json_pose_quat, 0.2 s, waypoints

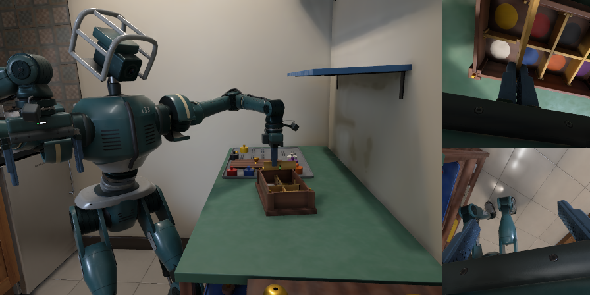R 372 -272 270, 0 0 -100, 0 -100 0, 110. L 302 483 122, -1 0 -100, 81 -59 -1, 4. Base. Camera 1082 -348 443, -78 58 -22, 61 79 -5
{"right": {"position": [0.372, -0.272, 0.270], "rotation": [0.000, -1.000, 0.000, 0.000], "gripper": 0.110}, "left": {"position": [0.302, 0.483, 0.122], "rotation": [0.002, -0.892, -0.453, 0.004], "gripper": 0.004}, "base": [0.000, 0.000, 0.000]}

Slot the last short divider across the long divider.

{"left": {"position": [0.301, 0.483, 0.118], "rotation": [-0.002, -0.894, -0.449, -0.001], "gripper": 0.000}}
